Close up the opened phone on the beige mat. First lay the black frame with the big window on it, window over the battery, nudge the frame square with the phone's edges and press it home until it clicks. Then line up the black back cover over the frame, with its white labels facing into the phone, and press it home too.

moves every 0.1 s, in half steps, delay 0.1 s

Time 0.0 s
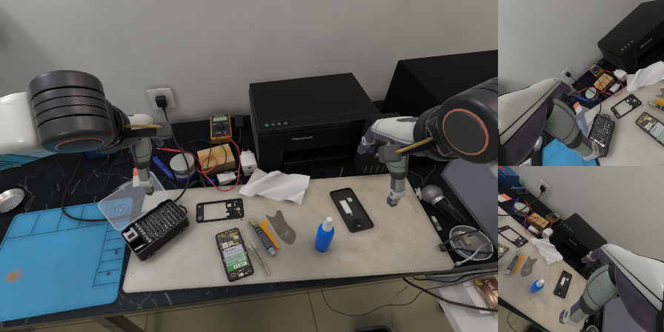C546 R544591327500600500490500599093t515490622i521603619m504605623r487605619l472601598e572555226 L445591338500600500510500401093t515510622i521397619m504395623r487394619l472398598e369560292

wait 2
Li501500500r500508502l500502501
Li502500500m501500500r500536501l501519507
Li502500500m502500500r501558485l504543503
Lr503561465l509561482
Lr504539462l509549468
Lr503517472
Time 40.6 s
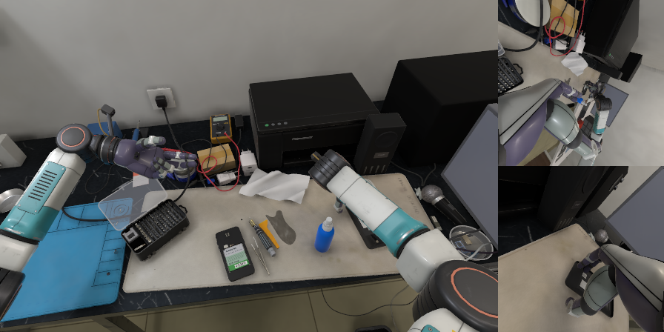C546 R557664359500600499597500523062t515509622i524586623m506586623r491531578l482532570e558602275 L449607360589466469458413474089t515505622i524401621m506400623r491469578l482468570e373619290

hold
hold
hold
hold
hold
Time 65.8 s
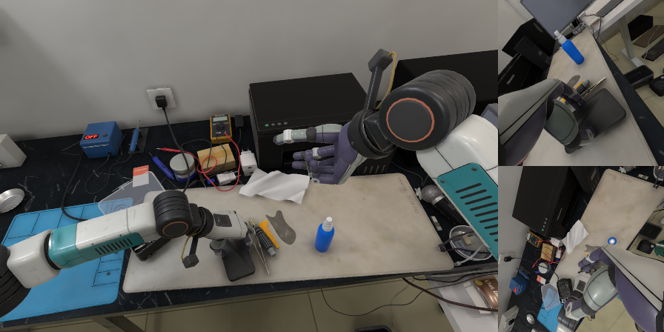C546 R508585335411534531542587526068t515506622i524589623m506589623r492531579l482532570e574584249 L477663330500600500405500468045t515483621i524424623m506423622r491469575l482469567e378614294

Lt500493500i500504500m500504500r500501496l501501496
Lr500501496
Lt500494500i500503500m500503500r500501496l501500497
L497528497t500496500i500502500m500502500r500501496
L497518497t500497500i500501500m500501500r500500497l500499501
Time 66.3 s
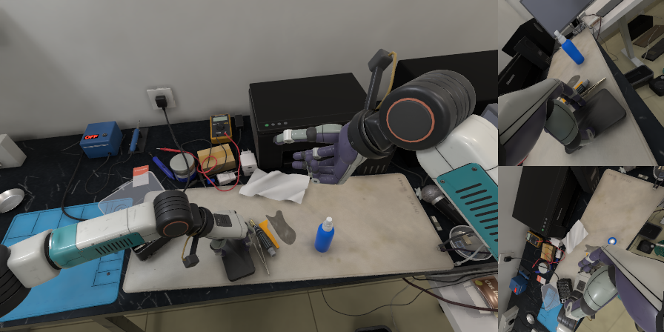C546 R508585336411534531542587526068t515506622i524589623m506589623r492531579l482532570e574584249 L477664330499600500405499468043t515483621i524425623m506423623r492471570l483470561e378614294

L497500499i500501500m500502500r500499500l500499503
L497494499r500499502l500499504
L497490499m500502500l500500502
L500490500t500504501i500496500m500496501r500500502l500500504
Lt500512501i500487500m500488501r500499503l500500504
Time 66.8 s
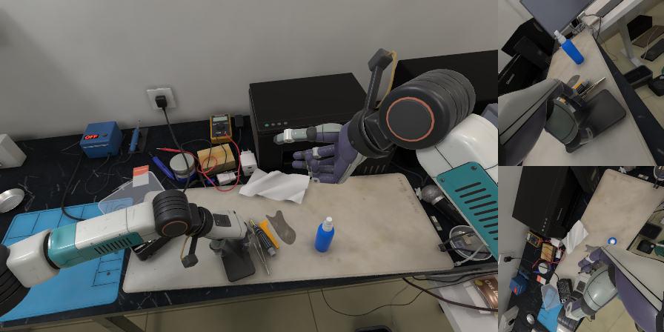C546 R508585336411534531542587525068t515506622i524589623m506589623r492531579l482532570e574584250 L476662330500600500405500468042t515482622i524425623m506424623r492470572l482469564e377613294

Lt500516500i500482499m500483500r500500505l500500505
L499500498t500513500r500499503
Lr500499502l500499502
Ll500499502
Lm500499500
L501500496l500499502
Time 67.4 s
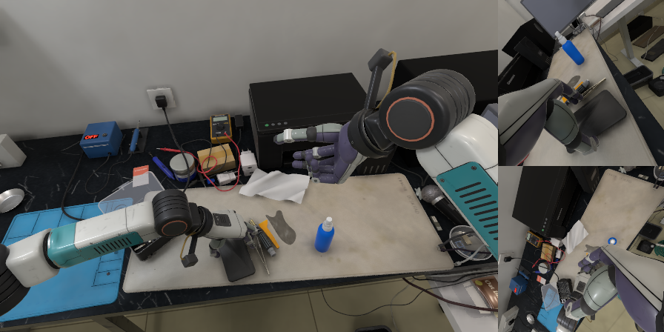C546 R508585336411534531542587525068t515506622i524589623m506589623r492531579l482532570e574584250 L476662330500600500405500468075t515498622i524407622m506407623r492468578l482468569e377613294

L506504475
L509510456499500498500
L507512466
L502514489
L501514497
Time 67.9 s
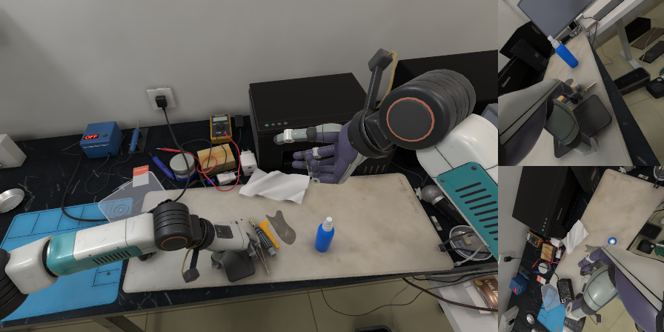C546 R508585336411534531542587525068t515506622i524589623m506589623r492531579l482532570e574584250 L478665324500600500405500468076t515498622i524407622m506407623r492468578l482468570e376616292

L502514499
L500510500
L498510501t500499500
hold
L497510499t500498500i500502500m500502500
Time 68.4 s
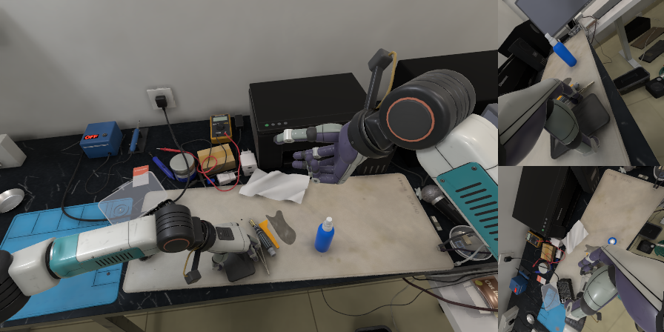C546 R508585336411534531542587526068t515506622i524589623m506589623r492531579l482532570e574584249 L478666324500600499405500468077t515499622i524407622m506407623r492468578l482468570e377617292

Lt500495500i500505501m500505500
Li500504501
Li500506500m500505500
Lt500495500i500501500m500505500
Li500499500m500505500
L500510500t500499500m500505500
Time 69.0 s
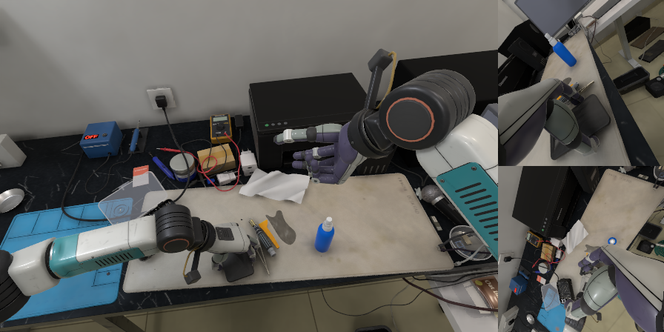C546 R508585336411534531542587525068t515506622i524589623m506589623r492531579l482532570e574584249 L478666324500600499405500468071t515498622i524413623m506411623r492468578l482468570e377617292

Lm500505500
Lm500505500
Lt500499500i500499500m500505500
Lt500499500m500505500
Lm500505500
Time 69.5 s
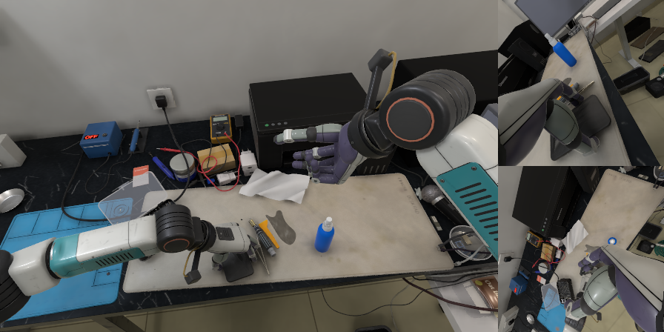C546 R508585336411534531542587526068t515506622i524589623m506589623r492531579l482532570e574584249 L478666324500600500405500468072t515499622i524410623m506414623r492468578l482468570e377617292

Lm500501500
Lt500492500i500503500m500503499r500501499l501500499
Lt500486500i499506501m500506499r500501496l501501497
Lt501483500i499507501m500508499l502501496
Lr500501496l502501496
Lt501482499i500505500m499509499r500501496l502500496
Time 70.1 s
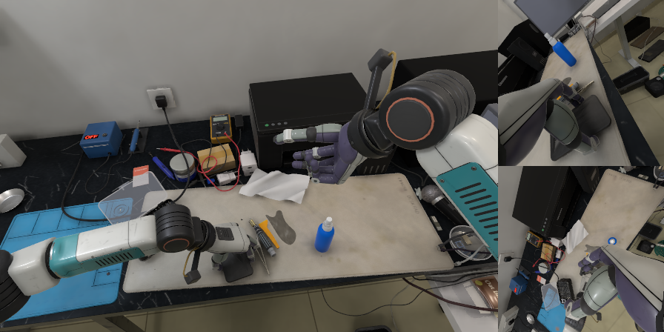C546 R508585336411534531542587526068t515506622i524589623m506589623r492531579l482532570e574584249 L478666324500600499405499468067t515497622i523415623m507416622r492469575l483469566e377616292

Li500504500r500501496l501501496
Li500504500m500510499r500501496l501501496
Lt500482498i500505500r500501496l501501496
L500510500t500486499i500504500m500508499l500500498
L497504499t500495500i500501500m500503500r500500501l500500501
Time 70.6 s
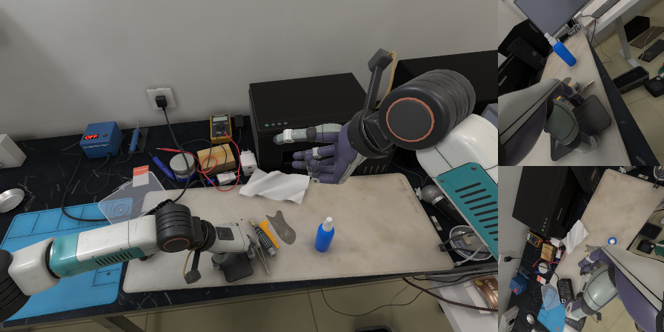C546 R508585336411534531542587526068t515506622i524589623m506589623r492531579l482532570e574584249 L478666324499600499405499468065t515496623i523415623m507416623r492471569l484470560e377616292

L495500498t500501500i500499500m499500500
L497490499t500502500m499500500r500499502l500500502
R499498498 L497480499t500494499i500501500m500502500r499498507l499497509
L496476508t500486499i500504500m500504500r499499505l499498507
L495480515t500482498i500507500m500507499r499500499l500499502
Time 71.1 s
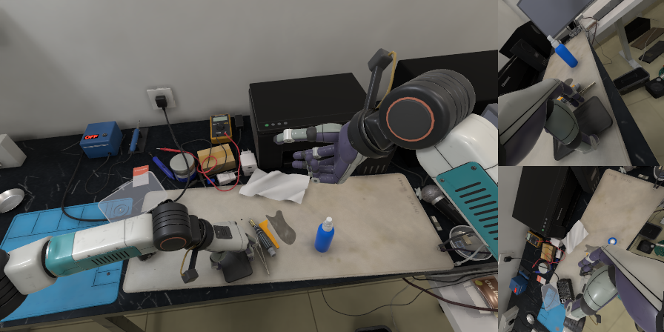C546 R509585336411534531542587526068t515506622i524589623m506589623r492531579l482532570e574584249 L477663324500600500405500468060t515491622i523415623m506416623r492469576l482469568e376615293

L492488520t500484498i500507500m500508499r500501496l501501496
L490494521t500504500i501500500m500501500r500500502l500499503
L492498520502500499500t500506501i500501500m500501501r500499504
L494500517t500506501i500501500e499492503
L495502510t500500501
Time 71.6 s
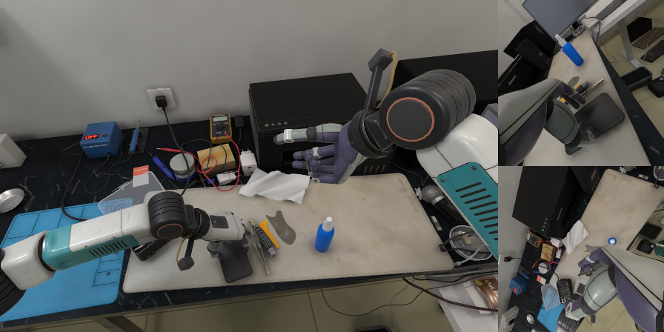C546 R509585336411534531542587525068t515506622i524589623m506589623r492531579l482532570e574584249 L475662329501600500405501468049t515486622i524421623m506421623r491469578l482468570e375613293

L499502504t500499500i500499500m500502500
L502504499t500492499i500503500m500504499r500501497l501500499
Lt500498500i500501500m501500500r500500499l500500501
L499502498t500496500i500502500m500501500l501500500
L499504498t500502501i500499500m500498501l500500501
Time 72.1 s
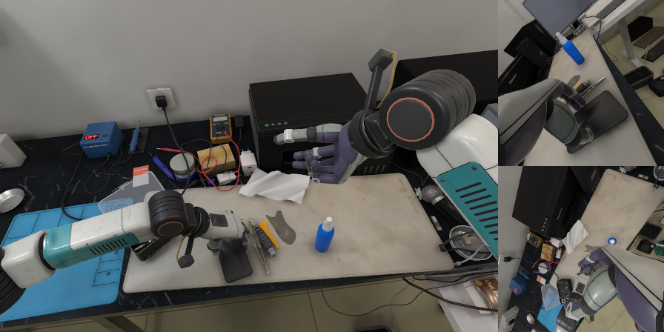C546 R509585336411534531542587525068t515506622i524589623m506589623r492531579l482532570e574584249 L475662330501600500405501468043t515481622i524423623m506424623r491469578l482468570e376613293

L499504498t500502500m500498500
L500504500
Lt500501500
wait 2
L499502498
L499508498
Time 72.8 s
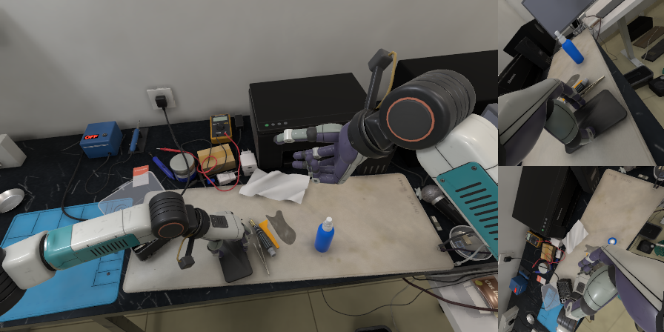C546 R509585336411534531542587525068t515506622i524589623m506589623r492531579l482532570e574584249 L475663330501600500405501468046t515483622i524422623m506422623r491468578l482468570e376614293

L500512500
L500518500
L497522499
L497526499
L497528499
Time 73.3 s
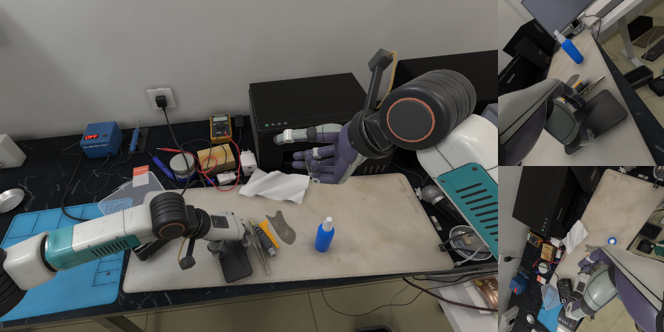C546 R508585335411534531542587526068t515506622i524589623m506589623r492531579l482532570e574584249 L475664330500600500405501468047t515484621i524422623m506422623r491468578l482468570e376614293

Lt500499501
L497528499t500498501
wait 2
L497516499t499503501i500496500m500496500
L497500499t499508501i500492500m500492500
L496474499t499514501i500489500m500490500
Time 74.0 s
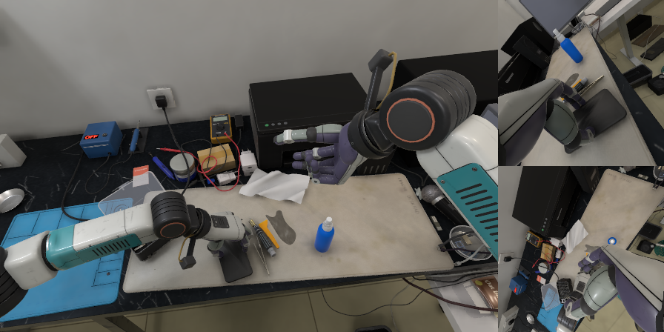C546 R509585336411534531542587525068t515506622i524589623m506589623r492531579l482532570e574584249 L475664330499600500405499468048t515483621i524420623m506420623r491468578l482468570e376614293

L489444498t500519500i500489499m500489500
L480420497i500490498m500489500
L471410498t501510500i500490498m500489500
L463408497t500508500i500490497m500489500e465450502
L456412495t500507500i500492498m500491500e460450500
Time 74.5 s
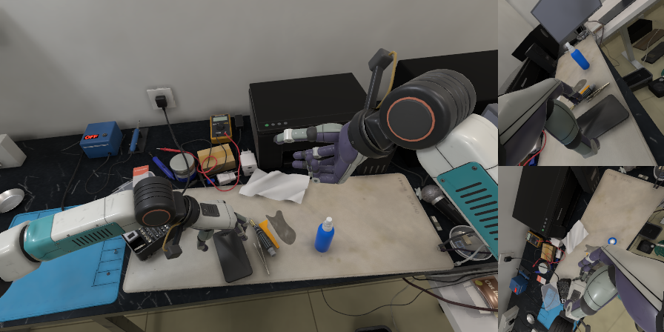C546 R509585336411534531542587525068t515506622i524589623m506589623r492531579l482532570e574584249 L470646329501600500405501468086t515504622i524403621m506403623r491468578l482468570e369605294

L457424494m500494500e463458497
L463438497
L471452498t500501500
L482470498i500499500
L491484499
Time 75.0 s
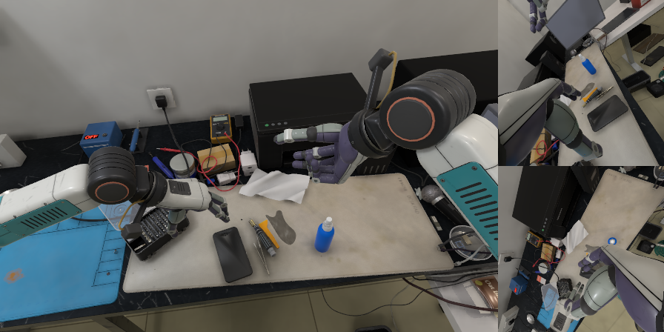C546 R509585336411534531542587526068t515506622i524589623m506589623r492531579l482532570e574584249 L460629328501600500405501468093t515510622i524397619m507395623r491468578l482468570e361597293

hold
hold
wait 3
L501502497
hold
hold
